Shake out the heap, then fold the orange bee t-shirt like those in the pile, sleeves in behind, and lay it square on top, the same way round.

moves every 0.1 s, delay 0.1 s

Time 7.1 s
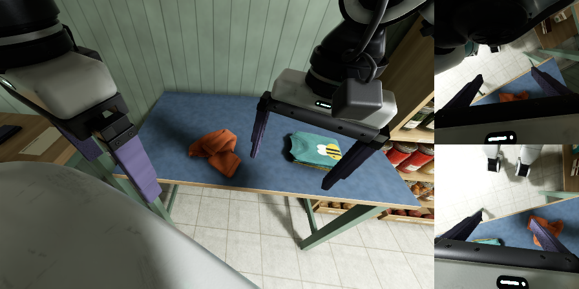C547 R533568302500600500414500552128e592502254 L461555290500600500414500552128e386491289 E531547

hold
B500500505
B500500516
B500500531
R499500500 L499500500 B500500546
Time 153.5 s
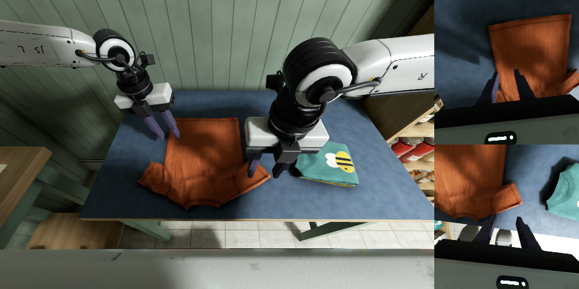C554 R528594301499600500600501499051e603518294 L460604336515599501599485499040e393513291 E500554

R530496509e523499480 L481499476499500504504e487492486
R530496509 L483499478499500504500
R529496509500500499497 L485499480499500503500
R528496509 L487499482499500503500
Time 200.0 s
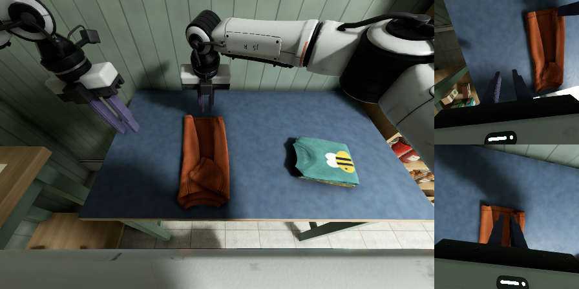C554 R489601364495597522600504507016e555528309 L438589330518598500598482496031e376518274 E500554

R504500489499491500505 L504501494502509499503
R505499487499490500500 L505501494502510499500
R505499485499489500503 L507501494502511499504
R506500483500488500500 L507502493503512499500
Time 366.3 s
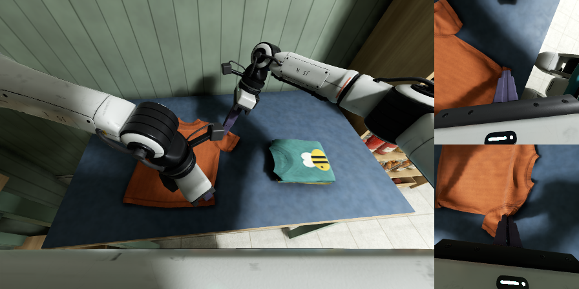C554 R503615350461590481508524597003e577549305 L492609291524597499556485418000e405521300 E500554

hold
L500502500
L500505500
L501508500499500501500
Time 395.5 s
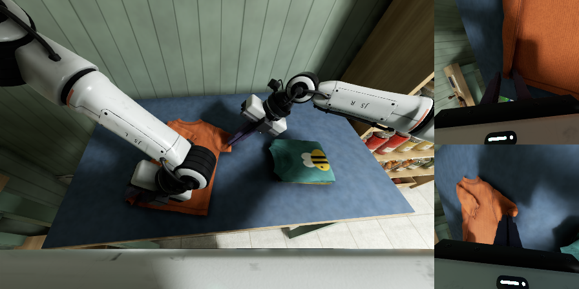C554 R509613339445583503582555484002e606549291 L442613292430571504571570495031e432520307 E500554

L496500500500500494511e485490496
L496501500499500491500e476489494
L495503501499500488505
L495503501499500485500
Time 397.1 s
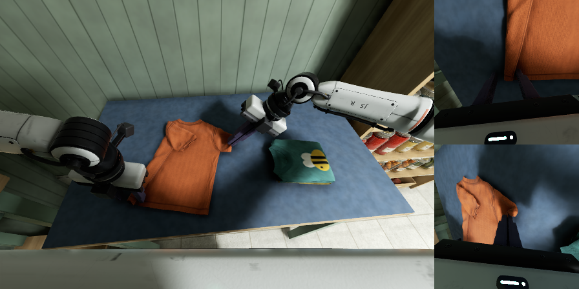C554 R509614339445583503582555484002e606549291 L438617292486599501599514493050e380520280 E500554

L501500500500500502489
L503500500500500503500
L504500500500500503488
L504500500500500503500
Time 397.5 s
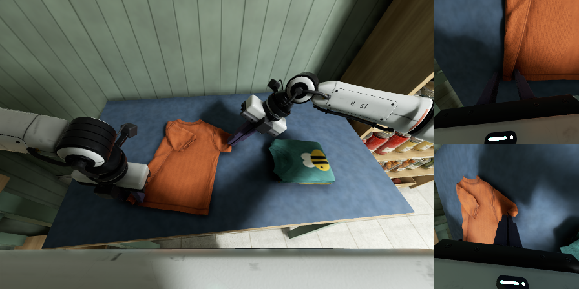C554 R509614339445583503582555484002e606549291 L439617292483599501598517493032e382520282 E500554

L505499499500500504490
L504499499500500504490
L504500500501500504497
L503500500501500504500
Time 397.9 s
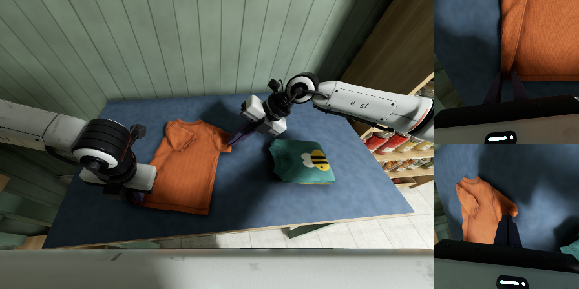C554 R509614339445583503582555484002e606549291 L441616292477597501597523493019e387519288 E500554

L503499500500500504492
L504499500500500503500
L504499500500500503494
L504499499500500504494
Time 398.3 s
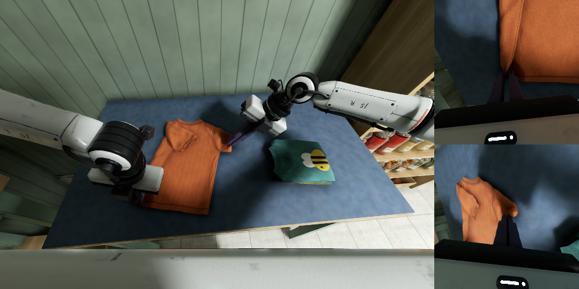C554 R509614339445583503582555484002e606549291 L442616292472596502596528493004e393519292 E500554

L504499499500500504500
L504498500500500503500
L502498500500500503500
L501499500
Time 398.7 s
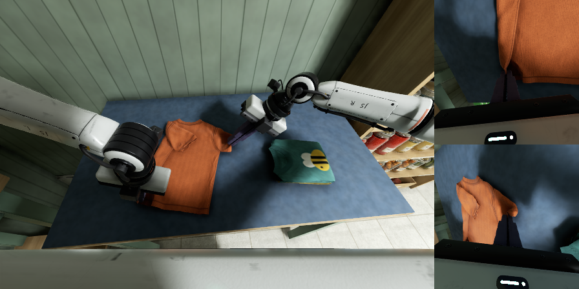C554 R509614339445583503582555484002e606549291 L444615292467594502594533493004e399519296 E500554

hold
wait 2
L500499500
hold
hold
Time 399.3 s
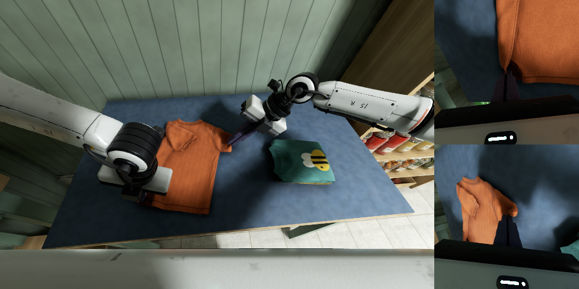C554 R509614339445583503582555484002e606549291 L444615292466594502594534493004e400518297 E500554

hold
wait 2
L499499500500500498500
L497498500500499496500
L496497500500499495500
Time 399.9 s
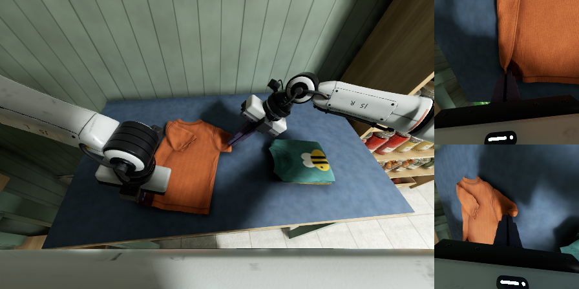C554 R509614339444583503582555484002e606549291 L444615292467595502594533493004e399518296 E500554

L495496500500500493500
L495495500500500493500
L497495500500500493500
L499495501500500495500
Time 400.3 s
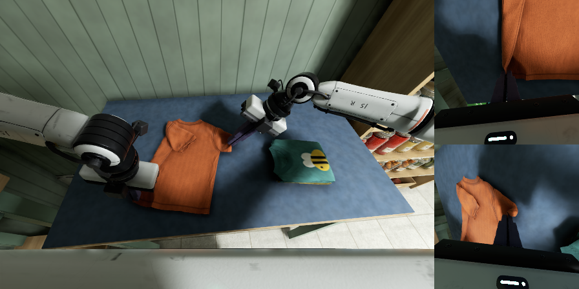C554 R509614339445583503582555484002e606549291 L442613292477597502597523494004e389518289 E500554

L500495500500500496500
L500495500500500496500
L499495500500500496500
L500496500
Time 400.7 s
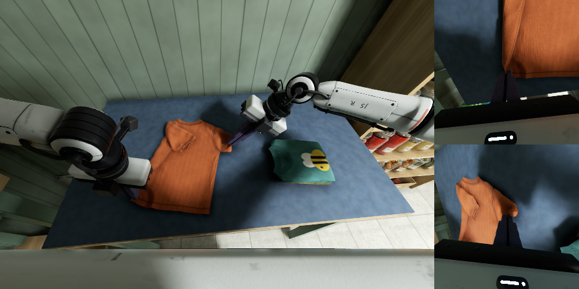C554 R509614339445583503582555484002e606549291 L442611292484599502599516494004e383518283 E500554

L500497500499500499500
L500498500
hold
hold
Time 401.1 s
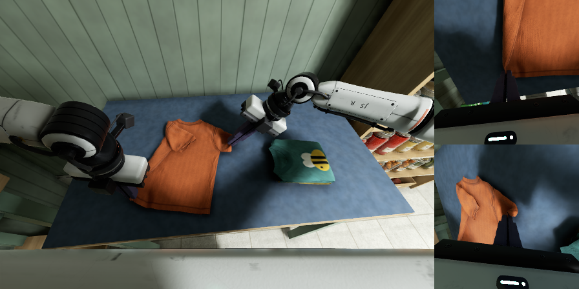C554 R509614339445583503582555484002e606549291 L442609292486599501599514494004e381518281 E500554

L499502500500500499500
L497504500
L496505500500500498500
L495505500500500498500
L496505500500500498500e493501492
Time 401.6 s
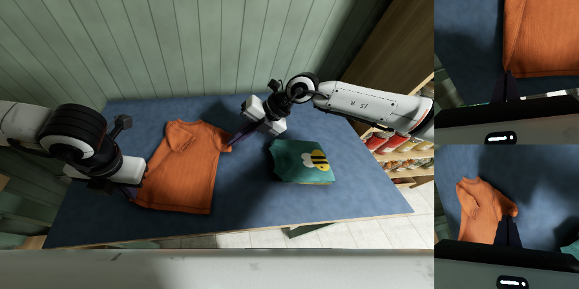C554 R509614339445583503582555484002e606549291 L441611292488599501599513494004e379519279 E500554

L497504500
L499502500500500502500
L500500500501500506500
L501499501501500510500
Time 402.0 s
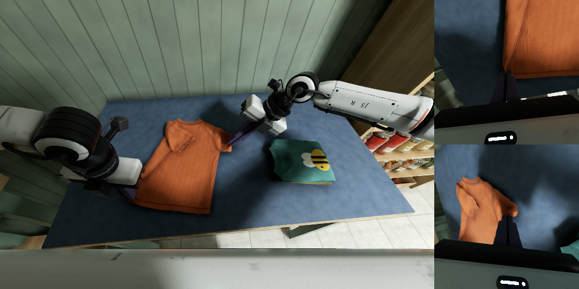C554 R509613339445583503582555484002e606549291 L439612292488599501599512494004e378519278 E500554

L502499500501500513500
L503499500501500515500
L503498500501500515500
L504498499501500513500
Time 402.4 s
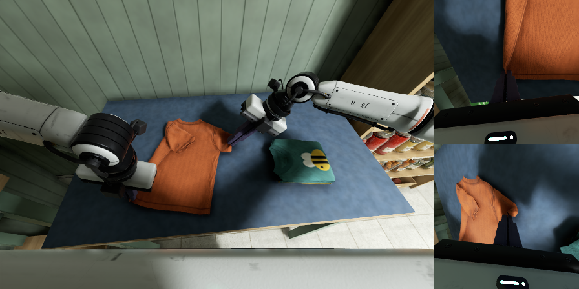C554 R509613339445583503582555484002e606549291 L440612292470595502595530494004e392516291 E500554

L504499499501500511500
L505500500500500511500
L506500500500500511500
L506501499501500510500
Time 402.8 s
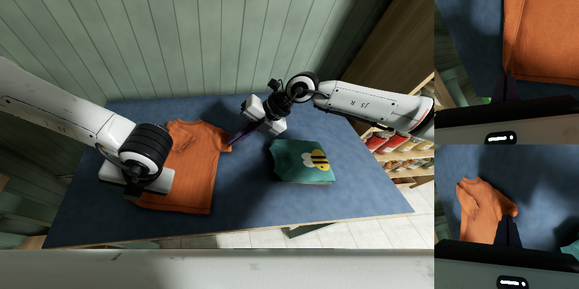C554 R509613339445583503582555484002e606549291 L442611292452588503588548494004e409517301 E500554

L505501499501500509500e533503510
L505501500500500509500
L506502500500500509500
L507504499501500508500
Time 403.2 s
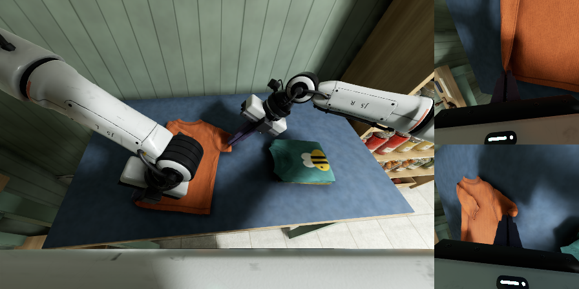C554 R509614339445583503582555484002e606549291 L444612292440580504579560495004e423519306 E500554

L507504499501500507500
L505503500500500506500
L504502500500500504504
L501501500
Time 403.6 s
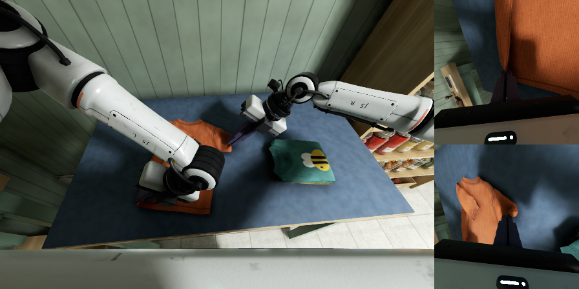C554 R509614339445583503582555484002e606549291 L447613292431572504572569495004e434523308 E500554

L499500500500500501511
L498499500
L498498500500500500505
L498498501
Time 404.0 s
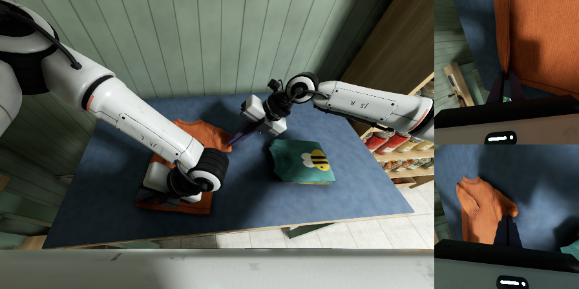C554 R509614339445583503582555484002e606549291 L447613292429571504570571495015e436524308 E500554

L499499501
L501499500
L503499499
L506500499
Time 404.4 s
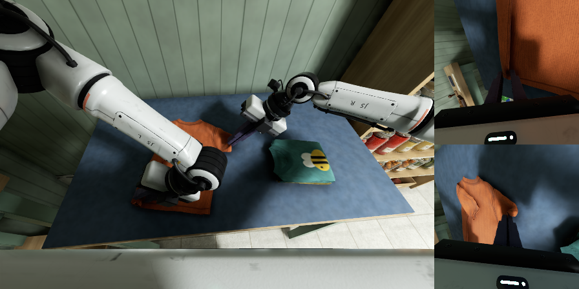C554 R509614339445583503582555484002e606549291 L447613292430571504571571495020e435523308 E500554

L508501499
L510500499
L511500499
L512500500
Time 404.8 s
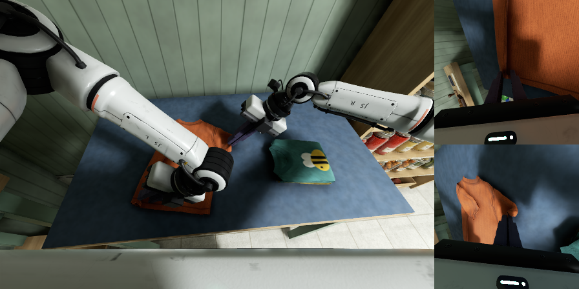C554 R509614339445583503582555484002e606549291 L450613291429571504571571495020e438524308 E500554

L512500499
L511500499
L510500499
L508500500
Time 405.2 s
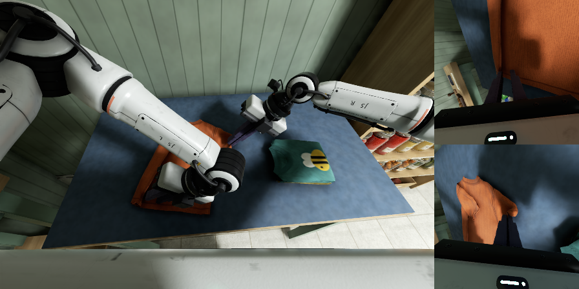C554 R509614339445583503582555484002e606549291 L455613291429571504571571495020e443525308 E500554

L506499500
L504496500500500499500
L503492500500500498500
L503486500500501497500e496480498
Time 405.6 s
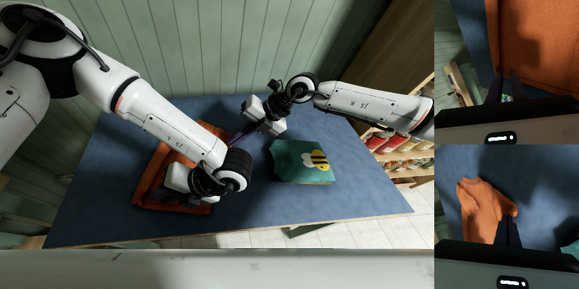C554 R509614339445583503582555484002e606549291 L458612291430571504571570495020e445525308 E500554

L503482499500500496500e497472496
L502483500500500496500e493476496
L501486500500500495500
L500489500499500494500
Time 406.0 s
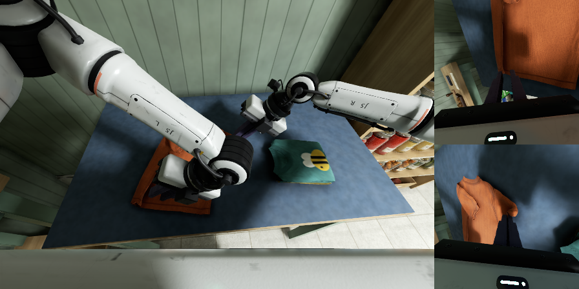C554 R509614339444583503582555484002e606549291 L459605291434575505575566495020e442516307 E500554

L498492501499500494500
L494494501499500494500
L491495501499500493503
L488495501500500491500
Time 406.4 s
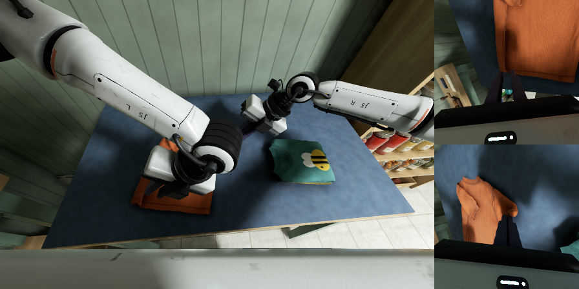C554 R509613339444583503582555484002e606549291 L458601291441581504581559494020e434511305 E500554

L486495501500499490500
L484496502499499490500
L482496503499500490500
L480496503499500489500
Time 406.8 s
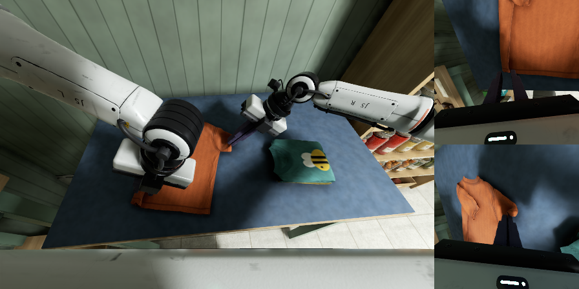C554 R509613339444583503582555484002e606549291 L452599292454589503589546495023e416508301 E500554

L478496502499500489500
L478496502499500489503
L478496503499500489500
L477496503499500489500
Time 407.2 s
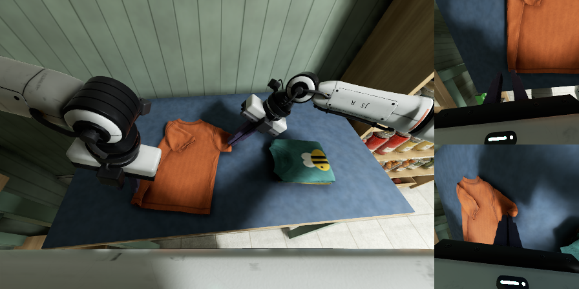C554 R509613339444583503582555484002e606549291 L443597293470596502595530494023e392509288 E500554

L477497502499500490505
L478497503500500490500
L478497503500500490500
L479497502500500491500
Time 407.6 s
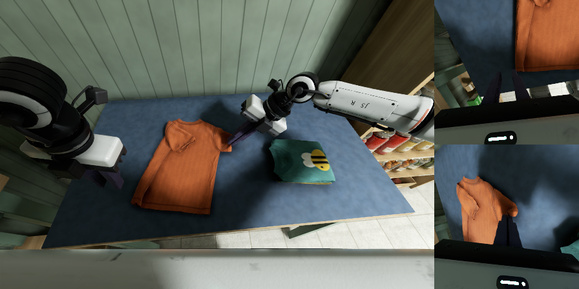C554 R509613339444583503582555484002e606549291 L433596294487599501599513493028e372516268 E500554

L481497502499500492500
L483498502499500493500
L484498502499500493500
L487498501500500494500
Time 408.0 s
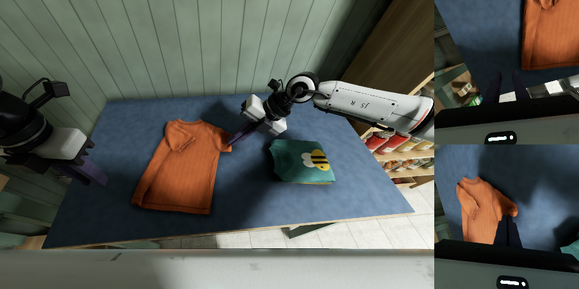C554 R509613339444583503582555484002e606549291 L425594295501600500600499493028e364525250 E500554

L489499501500500496503
L493499501500500498500
L496500501500500499500
L498500500
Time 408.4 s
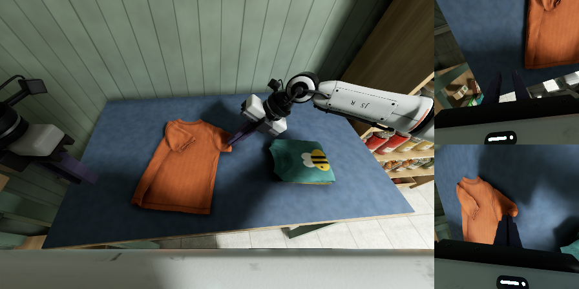C554 R509613339445583503582555484002e606549291 L420594295508600500599492493028e362529242 E500554

L499500500
hold
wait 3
L501500500
L503501500
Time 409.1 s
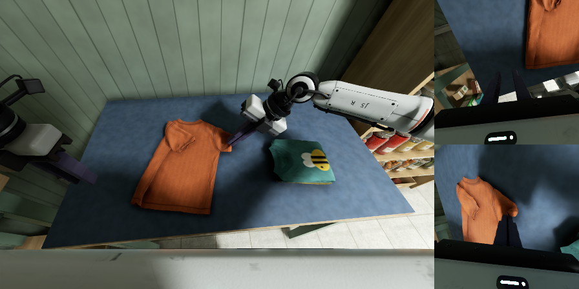C554 R509613339445583503582555484002e606549291 L419594295509600500599492493031e362529241 E500554

L506502501
L508502502500500501504
L510502503500500502500
L511503503500501503507
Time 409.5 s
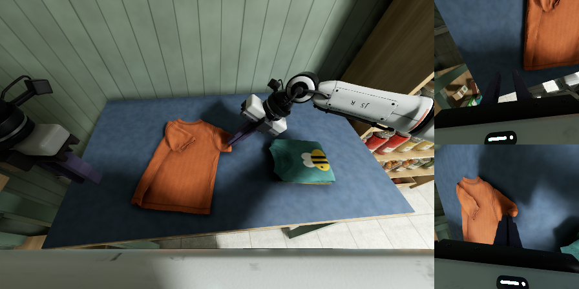C554 R509613339445583503582555484002e606549291 L422594296507600500599493493031e362528244 E500554

L513504503500501503500e505487519
L514505503500501502510
L515504504500501503500
L516505504500501503514
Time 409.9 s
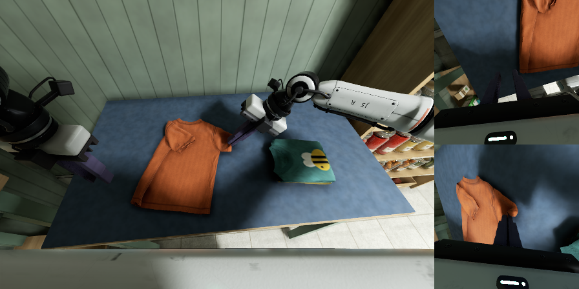C554 R509613339445583503582555484002e606549291 L428596297503600500600497492040e365523253 E500554

L516506504501501503500
L516506503501501503500
L516506503500501503500
L515506504500501503505
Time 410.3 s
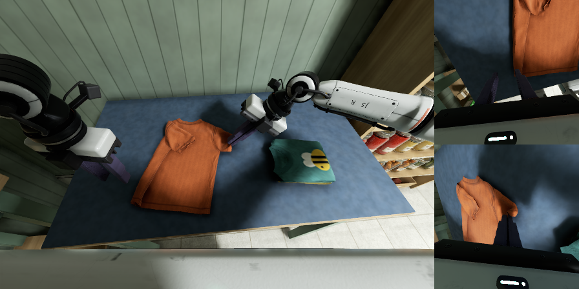C554 R509613339445583503582555484002e606549291 L435599299497600500599503490045e370518264 E500554

L514507504500501502500
L513507503500501502500
L511507502500500503500
L510507502501500503500
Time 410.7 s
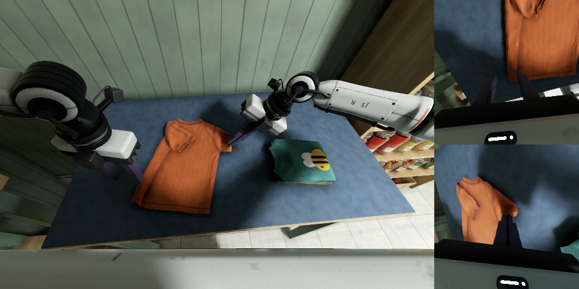C554 R509613339445583503582555484002e606549291 L441602300493600500599507489050e376516275 E500554

L507508502
L505509501500501501503
L503510500500500502500
L503511500
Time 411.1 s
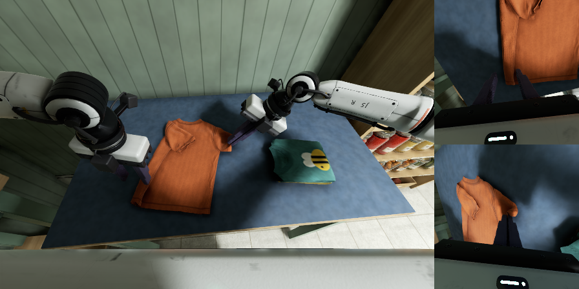C554 R509613339445583503582555484002e606549291 L444605301490599501599510488052e381516281 E500554

L502514500500500501500
L501516500
L501516499500500501500
L501514500501500501500
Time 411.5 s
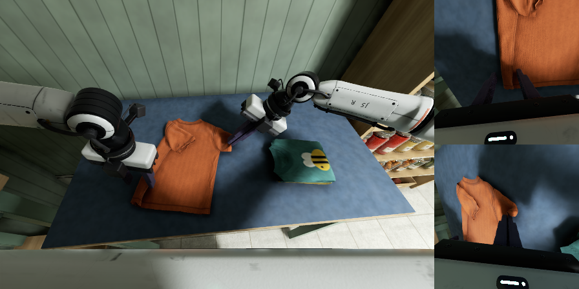C554 R509613339445583503582555484002e606549291 L445612301488599501599512489053e384519284 E500554

L501511500501500501500
L501507500e504500504
L500504500
L500501500500500500496
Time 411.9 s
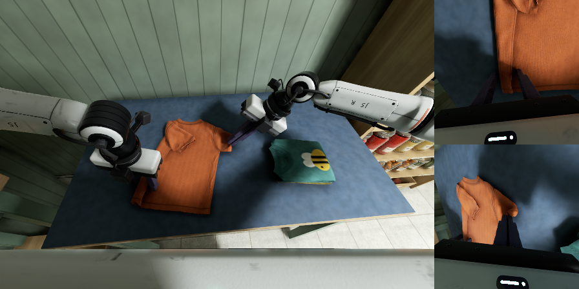C554 R509613339445583503582555484002e606549291 L445616301487599501598514489053e386521287 E500554

L501500500500500501500
L502500500500500502489
L503500499500500502500
L504499499500500503485
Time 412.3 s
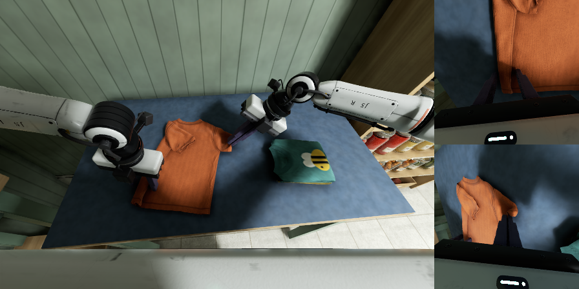C554 R509613339445583503582555484002e606549291 L446617301485599501598515489042e388520288 E500554

L504499499501500504500
L504500500501500504490
L503500500500500504490
L503500500500500503497
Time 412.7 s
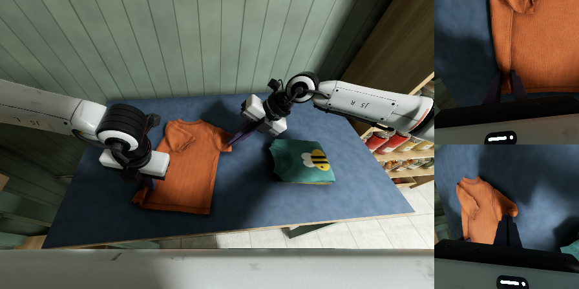C554 R509613339445583503582555484002e606549291 L447616301479598502597521489024e392520292 E500554

L503500499501500503500
L503499499501500504490
L503499500500500504490
L502500500500500504496
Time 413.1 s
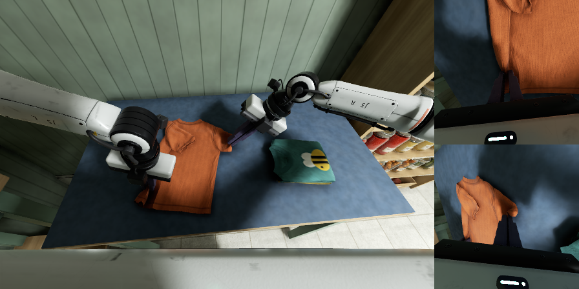C554 R509613339445583503582555484002e606549291 L449616300474596503596527489011e398519296 E500554

L502500500501500504500
L503499500501500504495
L503498500500500503500
L502498499500500502500
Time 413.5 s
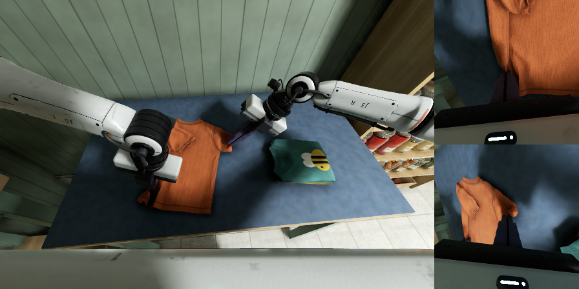C554 R509613339445583503582555484002e606549291 L450616300468595504594532489004e403519299 E500554

hold
L500499500
hold
hold
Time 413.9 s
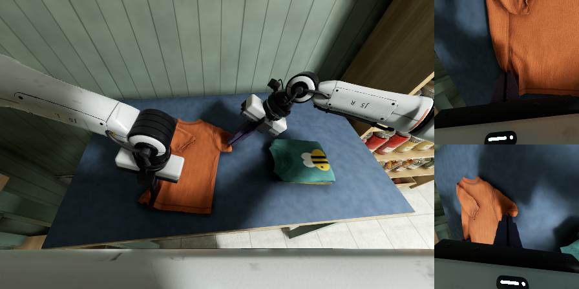C554 R509613339445583503582555484002e606549291 L450615300467594504594533489004e405519300 E500554

L499499500
hold
L499498500
L499497500
L498495501
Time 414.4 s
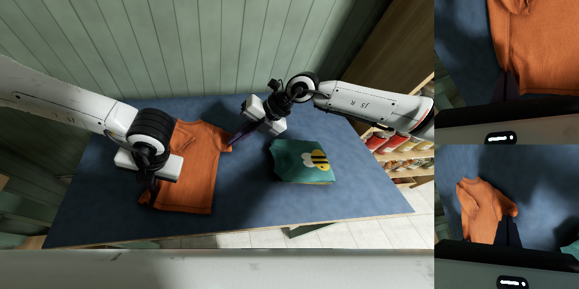C554 R509613339445583503582555484002e606549291 L450615300467594504594533489004e404518299 E500554

L496494501
L496494501500500499500
L496494500
L496494500499500499500
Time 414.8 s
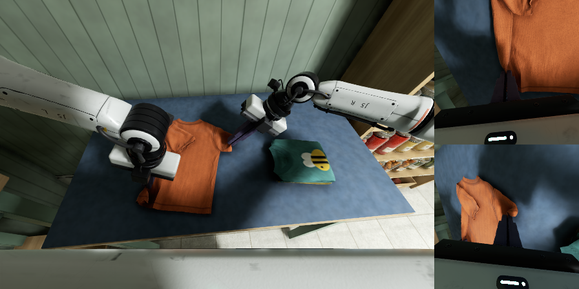C554 R509613339445583503582555484002e606549291 L448612301468595504594533489004e402517298 E500554

L496495500
L497496500500500499500
L499497500
hold
